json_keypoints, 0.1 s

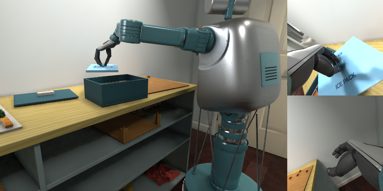R 537 -326 1011, 34 84 -43, 93 -37 0, 48, tips 15 15 124, 24 79 125, 6 78 125. L 531 515 959, 2 4 -100, -39 -92 -5, 9, tips 15 -36 123, 24 -59 125, 7 -60 125. Base. Camera -473 930 1068, 79 -55 -27, -57 -82 2
{"right": {"points": [496.3, -426.6, 1063.6, 505.1, -313.6, 1011.4, 568.4, -339.2, 1011.4], "thumb": [15.4, 15.1, 124.2], "index": [23.9, 78.6, 125.4], "middle": [6.4, 78.3, 125.1]}, "left": {"points": [529.0, 509.2, 1078.7, 525.8, 501.3, 958.1, 537.1, 527.7, 959.5], "thumb": [15.4, -35.5, 123.5], "index": [24.3, -58.9, 124.8], "middle": [7.1, -59.6, 124.8]}, "base": [0.0, 0.0, 0.000]}

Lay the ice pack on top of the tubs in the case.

{"right": {"points": [496.0, -426.8, 1063.6, 504.9, -313.9, 1011.4, 568.1, -339.4, 1011.4], "thumb": [15.7, 14.4, 124.1], "middle": [6.4, 78.5, 125.2]}, "left": {"points": [510.8, 509.5, 1082.7, 509.1, 505.8, 962.3, 518.6, 523.3, 963.3], "thumb": [18.4, -63.5, 110.5], "index": [21.4, -43.9, 118.8], "middle": [5.1, -45.6, 117.8]}, "base": [-0.1, -0.3, 0.000]}
